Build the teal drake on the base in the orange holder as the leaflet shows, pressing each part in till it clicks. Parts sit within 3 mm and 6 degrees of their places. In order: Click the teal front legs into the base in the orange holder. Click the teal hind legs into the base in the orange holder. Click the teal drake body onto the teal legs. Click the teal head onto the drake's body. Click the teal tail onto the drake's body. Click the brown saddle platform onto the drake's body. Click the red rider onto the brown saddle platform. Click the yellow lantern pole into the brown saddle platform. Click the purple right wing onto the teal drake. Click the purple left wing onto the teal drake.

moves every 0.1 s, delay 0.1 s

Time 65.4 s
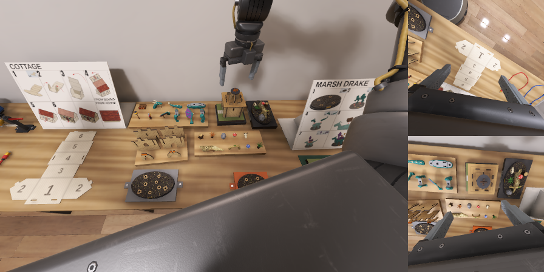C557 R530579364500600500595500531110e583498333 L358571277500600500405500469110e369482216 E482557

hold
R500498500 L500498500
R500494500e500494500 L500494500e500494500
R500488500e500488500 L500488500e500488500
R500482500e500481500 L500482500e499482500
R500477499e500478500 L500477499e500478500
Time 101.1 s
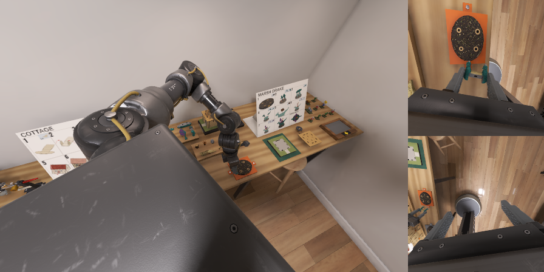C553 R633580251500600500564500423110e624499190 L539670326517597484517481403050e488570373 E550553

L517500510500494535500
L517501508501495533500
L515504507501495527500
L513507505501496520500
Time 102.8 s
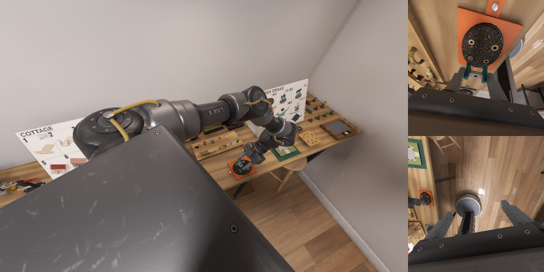C553 R633580251500600500564500423110e625499190 L551674332453586482535500406050e536575338 E550553

L501504499
L500504499
L499504500
L499504501
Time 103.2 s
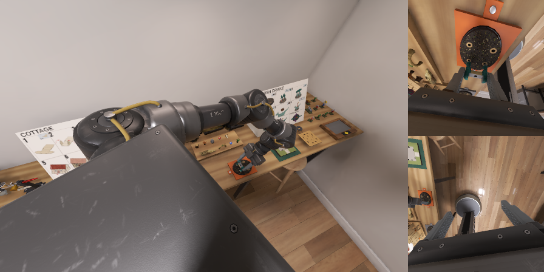C553 R633580251500600500564500423110e624499190 L551676332453586483535501406050e537576337 E550553

L500504501
hold
L500504501500500500500
hold
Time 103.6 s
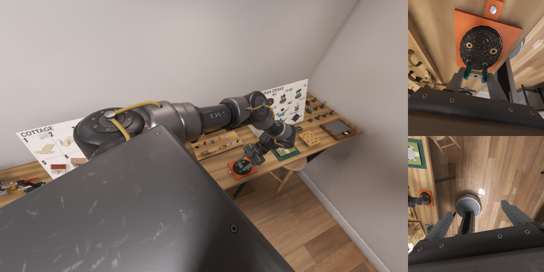C553 R633580251500600500564500423110e625499191 L551676333452586482536501407050e537577336 E550553

hold
hold
L499502501
L499499501
hold
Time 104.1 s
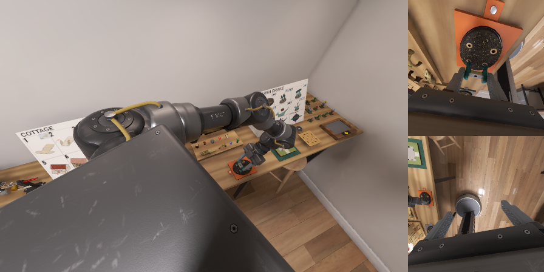C553 R633580251500600500564500423110e624499191 L551676333452586482536501407050e537576337 E550553

L499498501
hold
hold
hold
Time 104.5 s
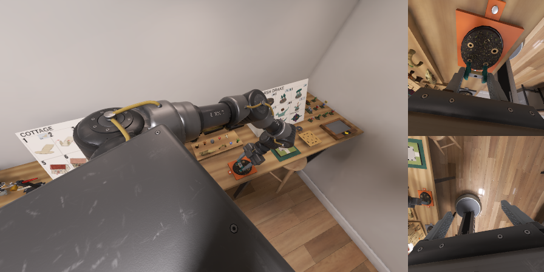C553 R633580251500600500564500423110e624499190 L551676333452586482536501407050e536576337 E550553

hold
hold
L500501500
hold
L500503499
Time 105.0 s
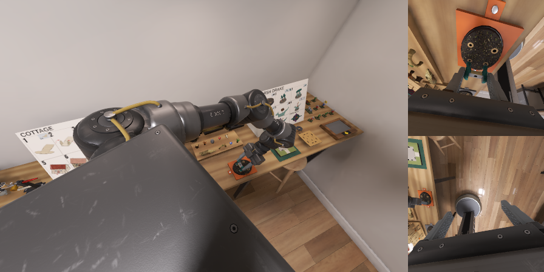C553 R633580251500600500564500423110e624499190 L551676332452586482536501407050e537576337 E550553

L500504500
hold
L500501500
hold
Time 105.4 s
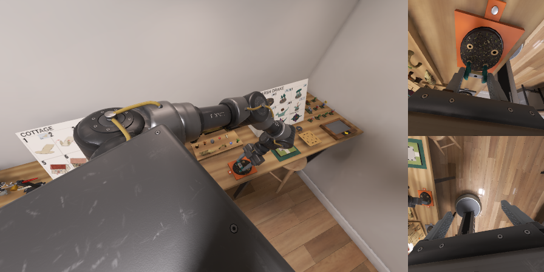C553 R633580251500600500564500423110e624499190 L551677332452586482536501407050e537577336 E550553

hold
L500505500
L500510500501500499500
L499512500501500498500
L499515500
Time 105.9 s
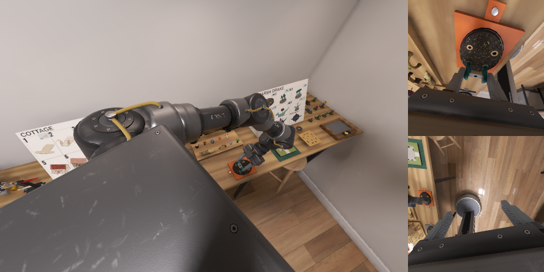C553 R633580251500600500564500423110e625499191 L551678333452586483536501407050e537578336 E550553

hold
hold
L499509500500500499500
L499505500500500500500
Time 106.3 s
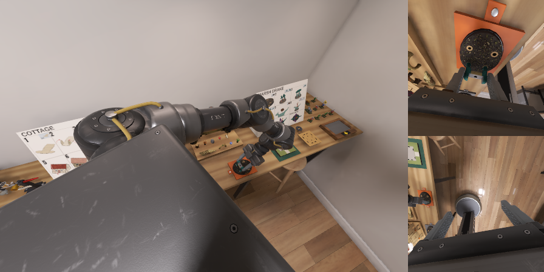C553 R633580251500600500564500423110e625499191 L551678333453587483536501407050e538579336 E550553

L499502500499500500500
L499499500
hold
hold
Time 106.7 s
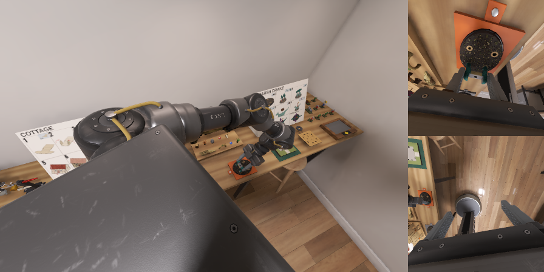C553 R633580251500600500564500423110e624499190 L551678333453586483536501407050e536578336 E550553

L500499499
hold
hold
L500500500500500501500
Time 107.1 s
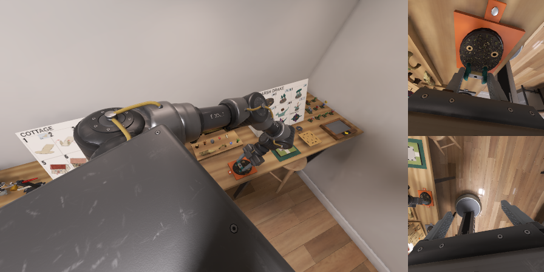C553 R633580251500600500564500423110e624499190 L551678332453586482536501407050e537578336 E550553

L500500500500500501518
hold
hold
hold
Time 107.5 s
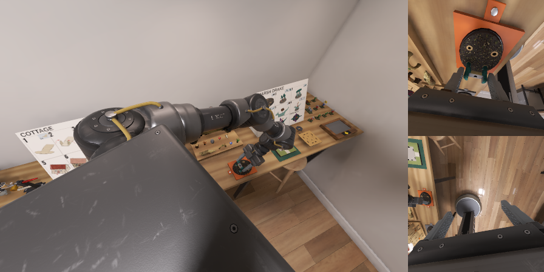C553 R633580251500600500564500423110e624499190 L551678332452586482536501407068e537578335 E550553

hold
hold
L500498501500500500510
L499494501
L498486502501499500500
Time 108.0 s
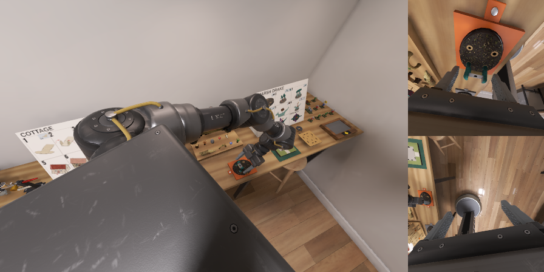C553 R633580251500600500564500423110e624499190 L551677333452586482536501407078e537577336 E550553

L496478503502496500500
L491470508505491499500e486469532
L485467513508485500500e478464537
L478469520513477500500e470463541
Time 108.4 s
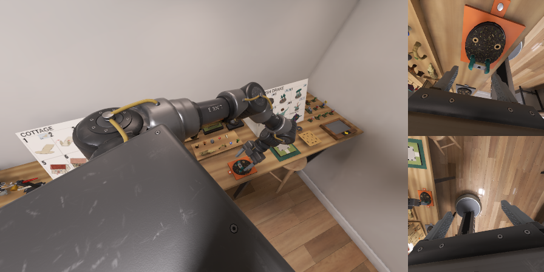C553 R633580251500600500564500423110e624499190 L548668335454587483543505410078e531567347 E550553

L472475524516470500500e462473543
L468483527518465500500e455482541
L466490529518462500500
L466496530518460500500
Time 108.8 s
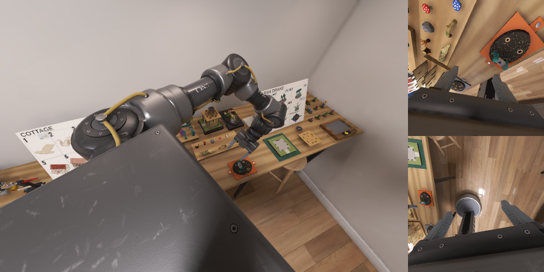C553 R633580251500600500564500423110e625499190 L537659344461591485576523439078e514558363 E550553

L466498531518459499500
L466500530517459499500
L466500531516458499500
L466501530515458499500
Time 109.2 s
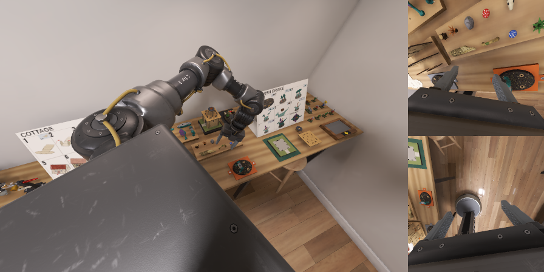C553 R633580251500600500564500423110e625499190 L526659355469594488595530488078e498558371 E550553

L466501530514458498500e448497514
L466501530513457497500
L467500530512457497500
L466501530511457497500
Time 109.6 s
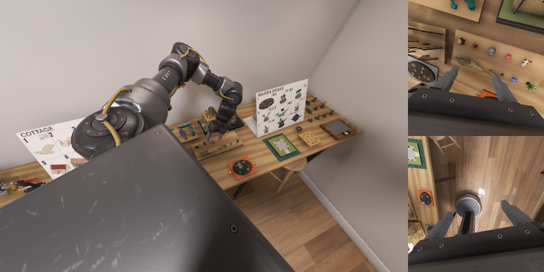C553 R633580251500600500564500423110e625499190 L510659369479597491581522555078e472558378 E550553

L466501531510457497500
L466502531509457496500
L467503530508457495500
L467505530507457495500
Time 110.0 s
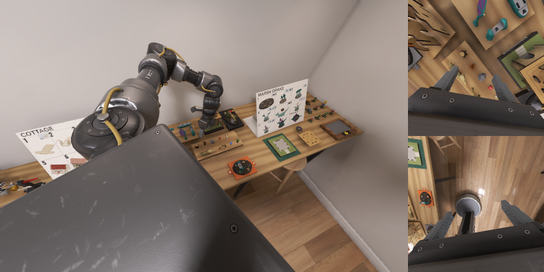C553 R633580251500600500564500423110e625499190 L497660381489599495536509593078e452559378 E550553

L468507529506459495500
L470510527505462495500
L474513524504468496500
L481514517502478497500
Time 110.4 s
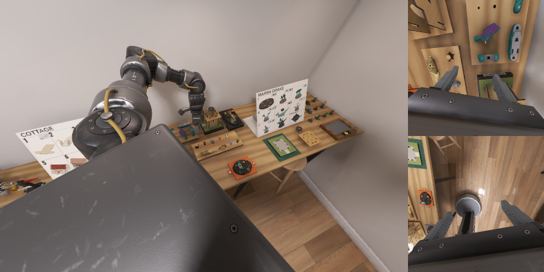C553 R633580251500600500564500423110e625499190 L485663392497600499481501598078e438560375 E550553

L487513512501486498500
L492510507
L496507503501498499500
hold
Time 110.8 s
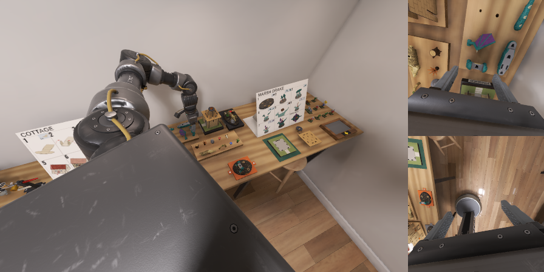C553 R633580251500600500564500423110e625499190 L479668397500600500464500593078e435562374 E550553

L500501500500500500500
hold
hold
hold
